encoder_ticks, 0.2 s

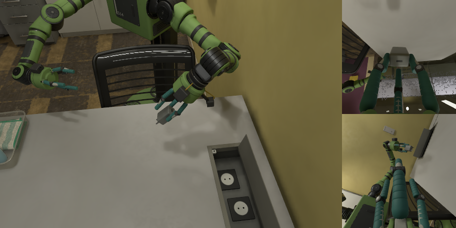R joints 86 1 -129 35 -137 -85 -78, 538 118 974, -32 94 15, 72 34 -61, 60. L joints 8 71 30 89 98 -101 -22, 427 479 970, 43 -43 -79, 45 86 -23, 46. Torso joints 620. Camera 812 835 1578, -48 -42 -77, -63 77 -3
3031,2059,580,2443,492,1077,1166,60,2139,2856,2388,3066,3160,895,1796,46,620

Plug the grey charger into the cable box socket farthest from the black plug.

3031,2059,580,2441,492,1077,1166,60,2022,2838,2525,3017,3055,867,1458,37,621
